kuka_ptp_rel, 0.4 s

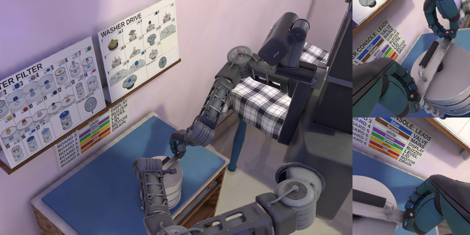R joints 82 28 -107 113 45 -96 128, 468 -90 197, 1 0 -100, 80 -60 0, 18, tips 15 30 125, 24 62 125, 7 64 126, -10 43 56. L joints 76 46 -97 104 68 -40 13, 526 90 196, 0 0 -100, -62 79 0, 19, tips 15 -30 124, 24 -65 125, 6 -64 125, -10 -43 56. Torso joints 456. Base. Camera 156 933 1390, 23 -69 -68, -93 -37 7

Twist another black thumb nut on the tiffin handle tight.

R: PTP_REL {A1 -0.20, A2 -1.81, A3 0.59, A4 -2.06, A5 2.86, A6 -2.61, A7 4.84}
R: GRIP(3.2)
R: SET_thumb({thumb_x -0.7, thumb_y -1.7, thumb_z 1.0})
R: SET_index({index_x -0.4, index_y 0.7, index_z 0.0})
R: SET_middle({middle_x -0.3, middle_y 0.3, middle_z 0.8})
L: PTP_REL {A1 0.32, A2 -0.51, A3 -0.01, A4 -2.11, A5 7.82, A6 0.22, A7 -11.55}
L: GRIP(4.2)
L: SET_thumb({thumb_x 0.5, thumb_y -5.6, thumb_z -2.8})
L: SET_index({index_x -0.8, index_y 2.7, index_z -0.9})
L: SET_middle({middle_x 0.0, middle_y 2.1, middle_z -1.1})
